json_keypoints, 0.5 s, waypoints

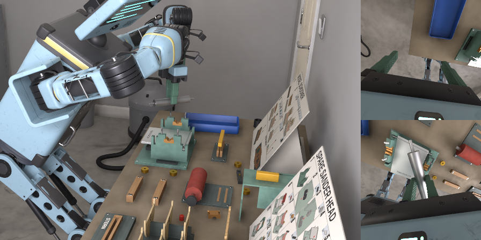R 432 -105 219, -1 -2 -100, 61 -79 1, 23. L 386 281 211, 0 0 -100, 0 -100 0, 110. Base. Camera 713 -1554 752, -16 91 -38, 98 19 4
{"right": {"points": [433.4, -102.5, 339.1, 419.2, -87.6, 218.9, 445.6, -121.8, 219.4]}, "left": {"points": [385.6, 281.0, 331.2, 385.8, 215.9, 211.3, 385.7, 345.9, 211.2]}, "base": [0.0, 0.0, 0.000]}

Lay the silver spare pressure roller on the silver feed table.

{"right": {"points": [389.0, -55.3, 273.7, 373.7, -54.2, 153.7, 404.6, -60.7, 153.8]}, "left": {"points": [385.4, 281.1, 331.3, 385.7, 215.9, 211.4, 385.6, 345.9, 211.2]}}
